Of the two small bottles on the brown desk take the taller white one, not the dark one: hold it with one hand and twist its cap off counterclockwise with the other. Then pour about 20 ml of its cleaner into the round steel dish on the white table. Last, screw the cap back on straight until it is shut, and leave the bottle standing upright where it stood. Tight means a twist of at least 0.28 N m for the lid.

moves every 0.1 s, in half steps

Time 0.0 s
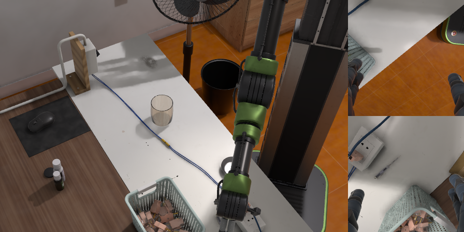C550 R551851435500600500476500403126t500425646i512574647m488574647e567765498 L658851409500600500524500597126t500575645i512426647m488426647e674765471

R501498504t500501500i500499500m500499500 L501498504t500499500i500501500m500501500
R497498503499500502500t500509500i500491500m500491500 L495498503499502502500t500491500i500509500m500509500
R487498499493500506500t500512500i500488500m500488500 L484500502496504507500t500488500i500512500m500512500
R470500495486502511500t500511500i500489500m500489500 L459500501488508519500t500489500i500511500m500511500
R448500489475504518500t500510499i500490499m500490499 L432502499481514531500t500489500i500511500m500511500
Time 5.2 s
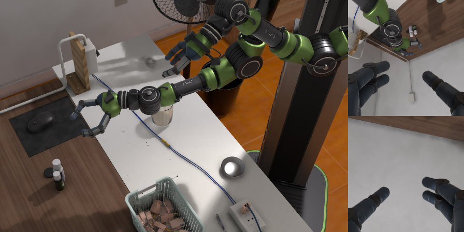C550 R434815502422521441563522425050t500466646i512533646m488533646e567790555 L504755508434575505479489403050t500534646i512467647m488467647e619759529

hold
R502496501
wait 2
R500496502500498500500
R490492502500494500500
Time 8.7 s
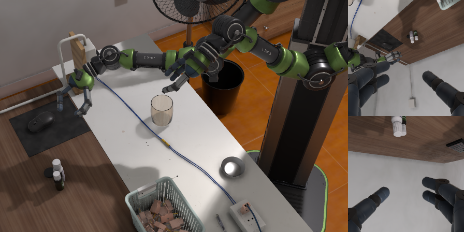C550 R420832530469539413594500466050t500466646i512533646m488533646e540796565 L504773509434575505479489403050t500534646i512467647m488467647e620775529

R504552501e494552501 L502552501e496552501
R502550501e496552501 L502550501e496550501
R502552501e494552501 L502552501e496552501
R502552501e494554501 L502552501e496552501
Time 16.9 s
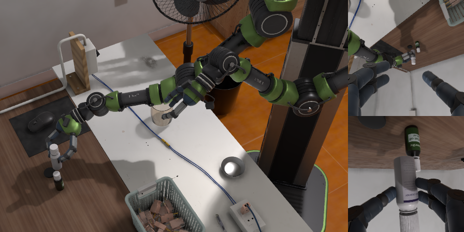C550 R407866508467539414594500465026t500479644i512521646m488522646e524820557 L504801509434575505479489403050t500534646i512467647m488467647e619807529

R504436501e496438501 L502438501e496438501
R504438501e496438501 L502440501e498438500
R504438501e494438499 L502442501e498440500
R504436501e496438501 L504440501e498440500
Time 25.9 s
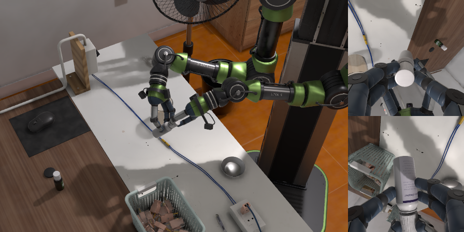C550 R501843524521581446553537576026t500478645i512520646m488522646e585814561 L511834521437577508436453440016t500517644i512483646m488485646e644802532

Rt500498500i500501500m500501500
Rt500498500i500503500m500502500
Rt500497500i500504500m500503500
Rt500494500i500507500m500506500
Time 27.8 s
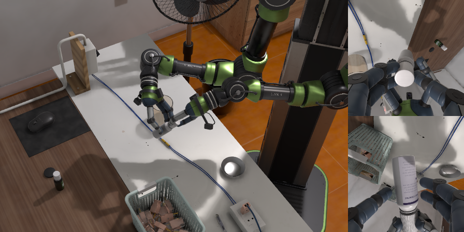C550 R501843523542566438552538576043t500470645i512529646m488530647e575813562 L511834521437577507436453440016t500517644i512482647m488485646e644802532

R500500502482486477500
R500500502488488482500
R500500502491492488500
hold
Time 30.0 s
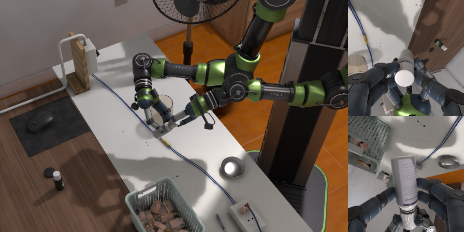C550 R501843523553557437551538577027t500478644i512522646m488522647e567812563 L511834521437577507436453440016t500517644i512482647m488485646e644802532

L502498501514484499500
L502496501518476500500
L502496501522474499500
L502496501522472499500
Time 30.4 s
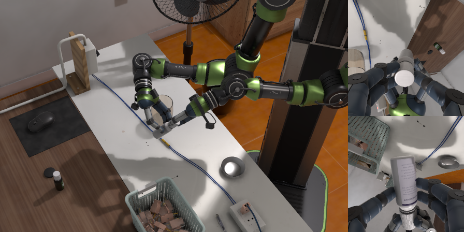C550 R501843523553557437551538577027t500478644i512521646m488522646e567812563 L511834521436577507442459430016t500517644i512483646m488485646e643801533

L502496501522474499500
L504496501520474499500
L504498501520474499500
R504498499 L504498501520474499500
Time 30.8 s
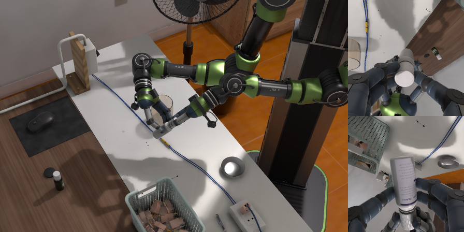C550 R501843523553557437551538577027t500477644i512521645m488521646e567812563 L511833521436576507452468418016t500518645i512483646m488484646e642801534

L502498501522474499500
L502498501522474499500
L502498501522474499500
Rt500528487i500480493m500480493 L502498501522474499500
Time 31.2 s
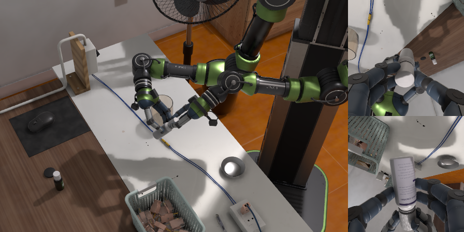C550 R501843523553557437551538577026t500477645i512520645m488520645e567812563 L511834521435576507464478409017t500518645i512483646m488484646e640800534

L502498501524472498500
L503498503524470498500
L505498503524470498500
L505498503526468498500
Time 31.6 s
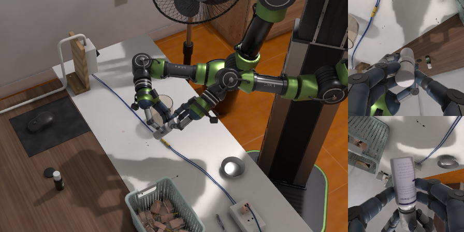C550 R501843523553557438550538578026t500477645i512520645m488520645e567812563 L511833521434575507476488404016t500518645i512483646m488485646e638798535

L504498501527468500500
L502496501522474499500
Rt500525488m500479492
hold
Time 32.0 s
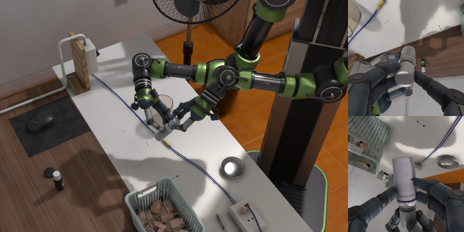C550 R501843523553557437551538577023t500480644i512519645m488520645e567812563 L511834521434575506492501400016t500518645i512484646m488485646e636797535

hold
hold
Rt500519492i500486496m500484495
Rt500507498i500495499m500494499
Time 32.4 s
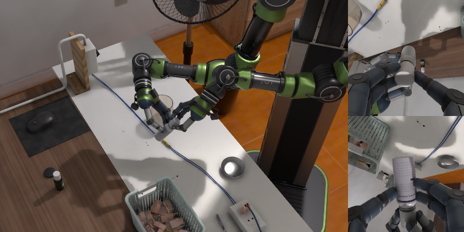C550 R501843523553557437551538577023t500479644i512519645m488520645e567812563 L511834521434575506493501400016t500518645i512484646m488485646e636797535

Rt500499500i500501500m500501500
Rt500498500i500502500m500502500
Rt500496500i500503500m500503500
Rt500496500i500504500m500504500
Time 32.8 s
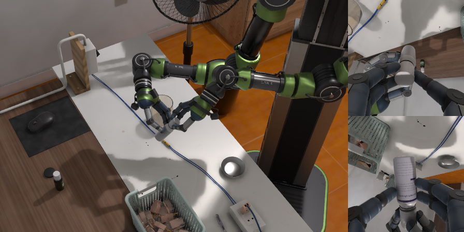C550 R501843523553557437551538577029t500477644i512522645m488523646e567812563 L511834521434575506493502400016t500518645i512483646m488485646e636797535

Rt500490501i500510501m500510501
R502498501t500491501i500512501m500511501
Rt500493501i500509501m500507501
Ri500503500m500502500
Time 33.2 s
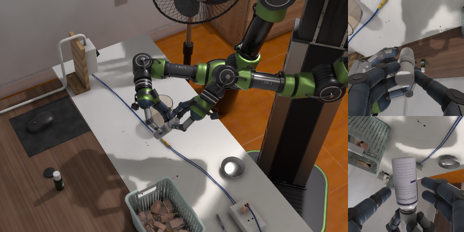C550 R501843523553557437551538577048t500468645i512532646m488533647e567812563 L511833521434575506493502400016t500518645i512483646m488485646e636797535

L504498501496504501500
L504498501482522502500
L502498501462546503500
L502498501444568505500
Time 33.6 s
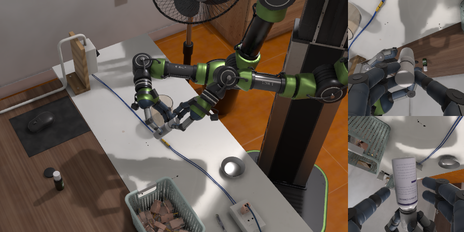C550 R501843523553557437551538577049t500467645i512533646m488532646e567812563 L511833521434575507483494402016t500518645i512483646m488485646e637798535

L502498501432582506500
L502498501430586506500
L502498501436578507500
L502496501454554505500
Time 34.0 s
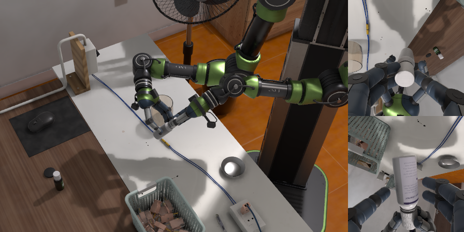C550 R501843523553557437551538577049t500467645i512533646m488532646e567812563 L511834521437577508444462426016t500518645i512483646m488485646e643801533

L502496500474530504500t500475488i500524488m500522490
L502496501
L502498501
hold
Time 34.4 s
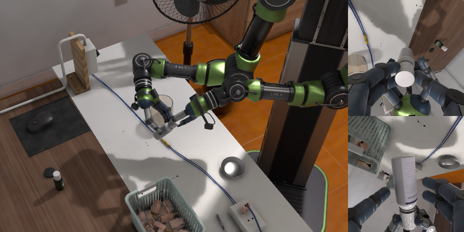C550 R501843523553557437551538577049t500467645i512533646m488532646e567812563 L511833521437577508436454439016t500518645i512483646m488485646e644802532

hold
R504498499497498497500t500504500i500496500m500496500
R504500499497498495500m500495500
R504500499494496493500t500504500i500495500
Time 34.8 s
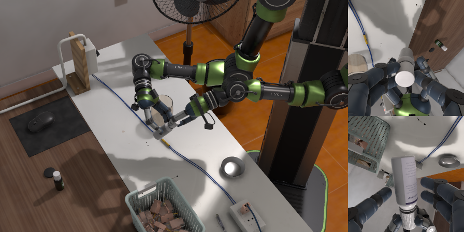C550 R502843523554555436551538577043t500470645i512530646m488529646e567812563 L511833521437577508436454439016t500518645i512483646m488485646e644802532

R504502499494496491500t500504500i500496500m500495500
R504502499494496493500t500504500i500496500m500495500
R504500499494496493500t500504500i500496500m500495500
Rt500504500i500496500m500495500
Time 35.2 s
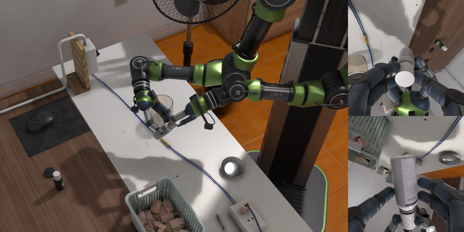C550 R502844523558551436551539577033t500474645i512525646m488524646e565812563 L511833521437577508436454439016t500518645i512483646m488485646e644802532

Rt500504500i500496500m500495500
Rt500504500i500496500m500499500
Rt500499500i500496500m500501500
Rt500505499m500495499
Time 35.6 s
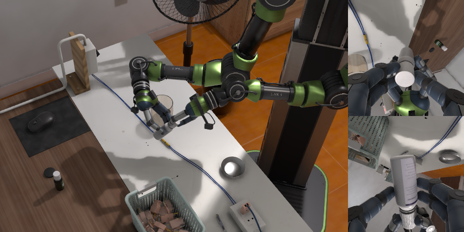C550 R502844522558550436551539577031t500475645i512523647m488523647e564812564 L511833521437577508436454439016t500518645i512483646m488485646e644802532

Rt500516494i500489496m500486495
Rt500527488i500481493m500478492
Rt500528486i500478491m500477491
Rt500527487m500477491
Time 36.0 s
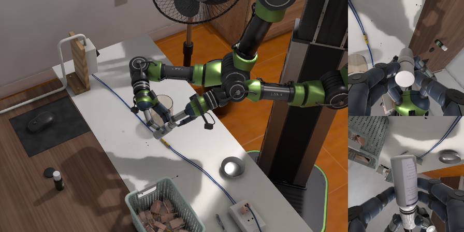C550 R502844522558550436551539577026t500479644i512522646m488522646e564812563 L511833521437577508436454439016t500518645i512483646m488485646e644802532

Rt500526488i500478491
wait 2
Lt500487495i500513495m500511495
Lt500501500i500501500m500501500
Lt500502500i500499500m500499500
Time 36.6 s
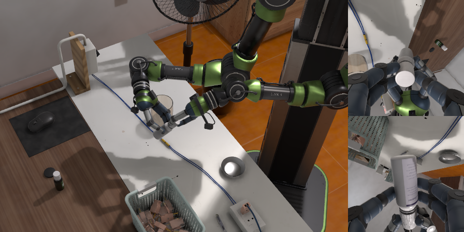C550 R502844522558550436551539577026t500479644i512522646m488522646e564812564 L511833521437577508436453439019t500519645i512482646m488484646e644802532

R502498501 Lt500502500i500497500m500498500
Lt500503500i500496500m500497500
Lt500508500i500492500m500491500
Li500491500m500489500
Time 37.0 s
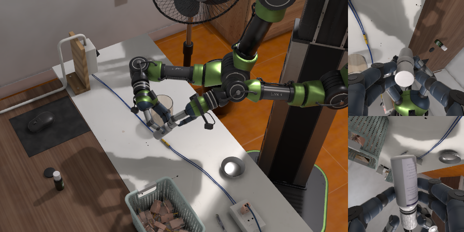C550 R502844522558550436551539577026t500479644i512522646m488522646e564812563 L511833521437577508436453439030t500525645i512477646m488478646e644802532

Li500494500
Lm500496500
hold
L502498501498498500500
L503498503496496499500
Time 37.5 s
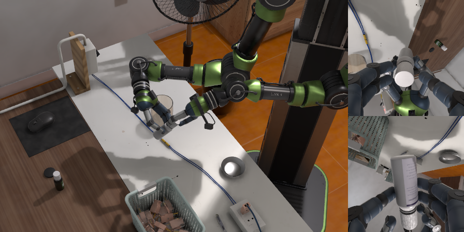C550 R502844522558550436551539577026t500479644i512522646m488522646e564812564 L511833521437577508436453439039t500528645i512472646m488472646e644802532

L503498503491494496500
L505498503490494494500
L505498503491494496500
hold
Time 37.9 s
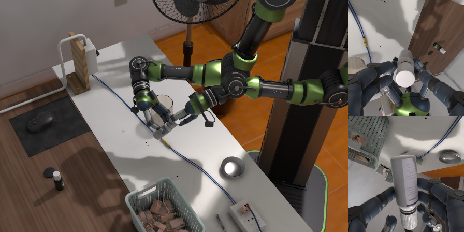C550 R502844522558550436551539577026t500479644i512522646m488522646e564812564 L511833521438579503437452439039t500528645i512472646m488472646e643801533

hold
L502496501
hold
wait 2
L503498503500500498500t500497500i500504500m500504500
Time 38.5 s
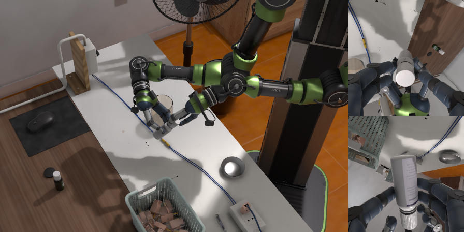C550 R502844522558550436551539577026t500479644i512522646m488522646e564812564 L511833521439579501437452439039t500528645i512472646m488472646e643801534

L501498504t500496500i500505500m500505500
hold
Lt500496500i500505500m500505500
Lt500496500i500505500m500505500
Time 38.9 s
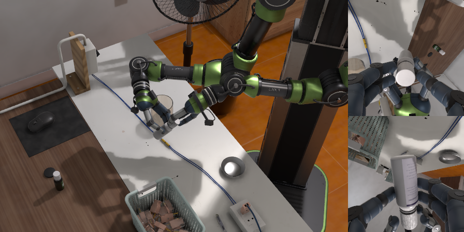C550 R502844522558550436551539577026t500479644i512522646m488522646e564812564 L511833522439579501437452439031t500525645i512477646m488476646e643801534

Lt500496500i500505500
Lt500496500i500505500m500505500
Lt500496500i500505500m500504500
Lt500501500i500501500m500504500
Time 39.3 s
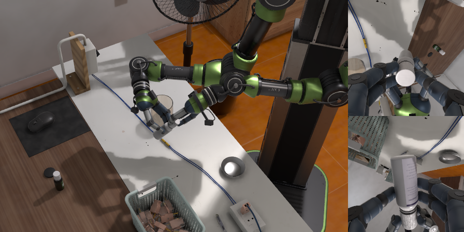C550 R502844522558550436551539577026t500479644i512522646m488522646e564812564 L511833522439580501437452439021t500520645i512481647m488482646e643801534

Li500499500m500505500
Rt500525490i500477491m500476491 Lt500495499i500505499m500503499
Lt500484495i500513496m500510496
Lt500482494i500515495m500512495
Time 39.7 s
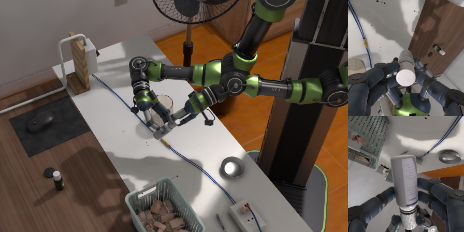C550 R502844522558550436551539577026t500479644i512522646m488522646e564812563 L511833522439580501437452439019t500520645i512482647m488484646e643801534

Lt500481492i500516494m500514494
Lt500481491i500517493m500515494
Lm500514494
Lt500482492
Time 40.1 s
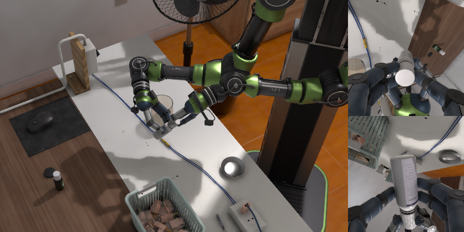C550 R502844522558550436551539577026t500479644i512522646m488522646e564812564 L511833522439580501437452439017t500518644i512483647m488485646e643801534

L505498503500498500500
hold
L502498501502496500500
L502498501504494501500
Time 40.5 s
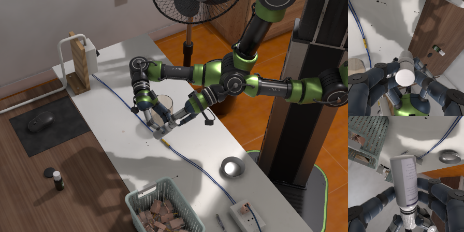C550 R502844522558550436551539577026t500479644i512522646m488522646e564812563 L511833522440580500437453438017t500518644i512483647m488485646e642801534

L502496501508490500500
L502496501511484502500
L502496501515480501500
L503496503516476500500t500481492i500519493m500515494
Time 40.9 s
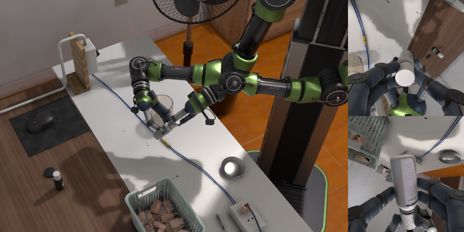C550 R502844522558550436551539577026t500478644i512521646m488521646e564812564 L511833522439579500442456432017t500518644i512483647m488485646e642800534

L502496501518476500500t500478490i500521491m500517493
L502496501518474500500t500475488i500523490m500519492
L502496501518474500500t500474487i500523489m500520491
Rt500527488m500478491 L502496501520474499500
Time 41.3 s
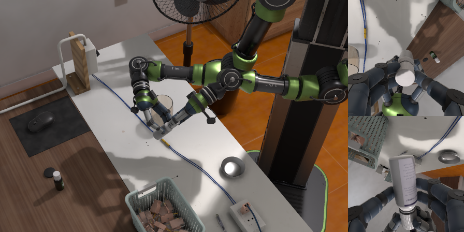C550 R502844523559550436551539577027t500477645i512520645m488521646e564812564 L511833522439580500450462422016t500518644i512483646m488485646e640799535

L502496501520474499500
L504496501518476500500
L504498501515480501500
Ri500481493m500480493
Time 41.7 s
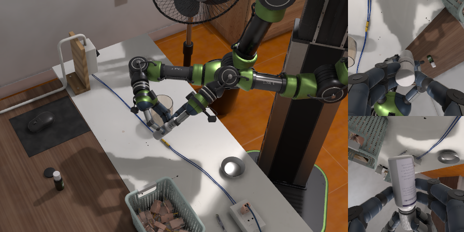C550 R502844523559550437550538578027t500476645i512519645m488520645e564812563 L511833521439580500462471412016t500518644i512483646m488486646e638798536

hold
hold
R502498500498504500500
hold
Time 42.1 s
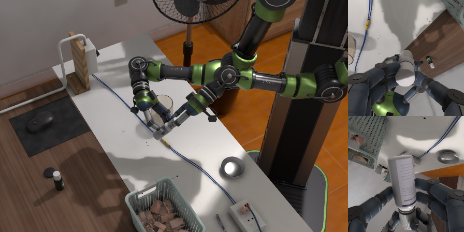C550 R502844523559551437550538578027t500476646i512519644m488520645e564812563 L511833521439580500464472411016t500518644i512483646m488486646e638798536

hold
L503496503506492501500
L503496503510486500500
L503496503516480500500
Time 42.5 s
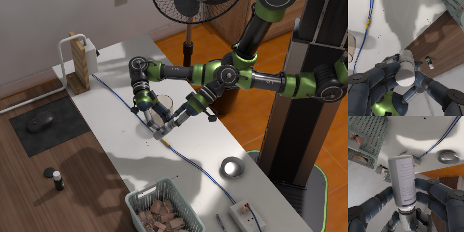C550 R502844523559551437550538578027t500476646i512519644m488520645e564812563 L511833521439580500467475409016t500518644i512483646m488486646e637798536

Rt500529486m500481494 L504496501518476500500
L504498501521474501500
L504498501521472501500
L504496501523472501500
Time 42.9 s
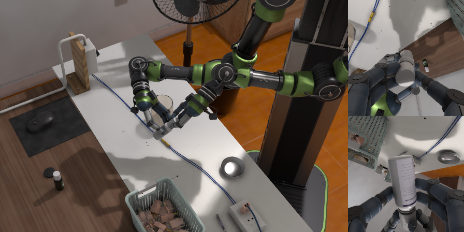C550 R502844522559551437550538578027t500476645i512519644m488520645e564812563 L511833521439579500477483404016t500518644i512483646m488486646e635796536

L504496501520474499500
L502496501514480499500
Ri500479492m500478492 Lt500477489i500522490m500517493
Lt500482493i500518493m500512496
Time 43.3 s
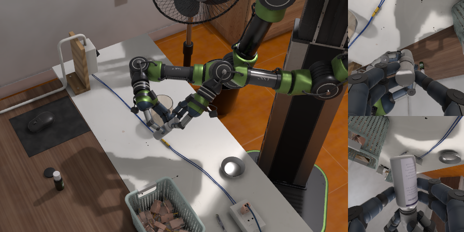C550 R502844522558550436551539577026t500478644i512521646m488522646e564812563 L511833521439579500489492401016t500518644i512483646m488486646e633795536

hold
Lm500512495
hold
hold
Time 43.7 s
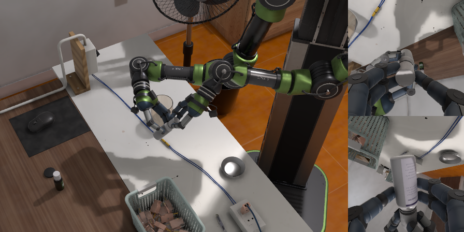C550 R502844522558550436551539577026t500478644i512521646m488521646e564812563 L511833521439580500489492401016t500518645i512483646m488486646e633795536

hold
L504498501515482501500
L506498501531460501500
L506498499553430500500
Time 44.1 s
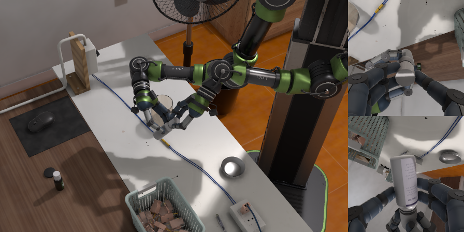C550 R502844522558550436551539577026t500478644i512521646m488522646e564812563 L511833521439579500497498400016t500518645i512483646m488486646e632794536

L506498499572408500500
L506498499584392499500
L506498501588386498500
L506498501590384498500t500479490i500520491m500514494
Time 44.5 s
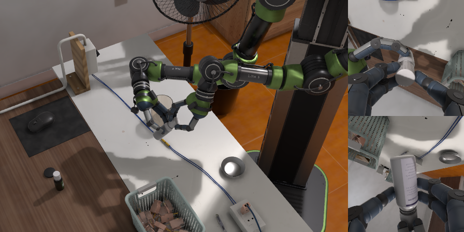C550 R502844522558550436551539577026t500478644i512521646m488522646e564812563 L511833521438578501546538420016t500518645i512483646m488486646e624787535

L506498501590384498500t500476488i500522490m500516493
Rt500526489i500477491m500477492 L508498500590384498500t500479490i500520491m500514494
R502498501 L508498500592384497500t500477489i500522490m500516493
L506496501592384497500t500475488i500524489m500519492
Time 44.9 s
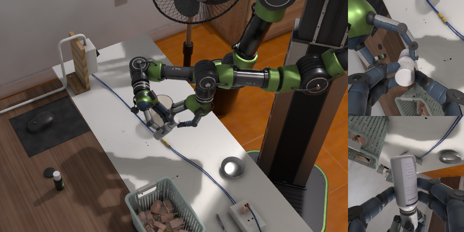C550 R502844522558550436551539577026t500478644i512522646m488522646e564812563 L512833521438578500578562498016t500518644i512483646m488486646e619782530

L506498501592384499500
L506496501592384499500
L507496503592382499500m500518492
L507496503592382499500
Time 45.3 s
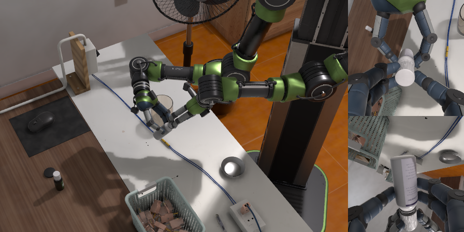C550 R502844522558550436551539577026t500478644i512521646m488521646e564812563 L512833521438579498555545571016t500518644i512483646m488486646e622783524

L505496503593382501500
L505496503593384501500
L505496503593382501500
L505496503593382501500
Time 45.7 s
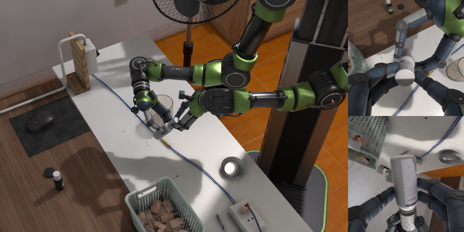C550 R502844522558550436551539577026t500478644i512521646m488521646e564812563 L512833522440580498497500600016t500518644i512483646m488486646e630791522

L503494503591382503500
L503494503591382503500
L502494501587384504500
L502494501575402503500
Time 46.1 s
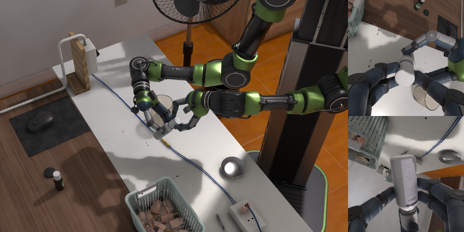C550 R502844522558550436551539577026t500478644i512521646m488522646e564812563 L512833522441580499446461574016t500518644i512483646m488486646e640799525

L502494501557424505500
L505490503536452504500
L509490502
Lt500480491i500521491m500514494
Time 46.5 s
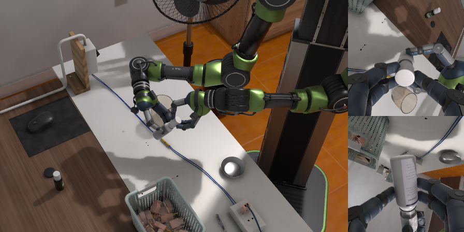C550 R502844522558550436551539577026t500478644i512521646m488521647e564812563 L512832522440580500427445539016t500518644i512483646m488486646e644802528

Lt500483493i500518492m500512495
hold
hold
L509492502
L513484501
